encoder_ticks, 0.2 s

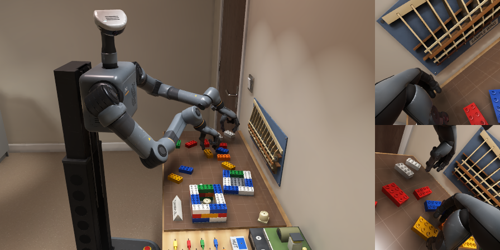R joints 38 3 -67 89 5 -78 58, 479 184 68, 0 -2 -100, 92 38 -1, 42, tips 17 18 124, 26 76 125, 6 77 125, -13 40 67. L joints 12 60 -26 109 33 -61 47, 585 340 101, 1 -1 -100, -99 -11 -1, 41, tips 17 -18 124, 26 -76 125, 6 -76 125, -13 -40 67. Torso joints 740. Base. Camera 477 -1283 825, -7 91 -40, 100 8 2
2484,2079,1288,3064,2104,1157,2711,42,17,18,124,26,76,125,6,77,125,-13,40,67,2190,2735,1752,3294,2421,1354,2584,41,17,-18,124,26,-76,125,6,-76,125,-13,-40,67,740,0,0,2048

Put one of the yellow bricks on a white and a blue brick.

2488,2059,1283,3033,2091,1162,2729,42,16,18,124,26,76,125,6,77,125,-13,40,67,2189,2734,1753,3295,2421,1355,2586,41,17,-18,124,26,-76,125,6,-76,125,-13,-40,67,740,0,0,2048
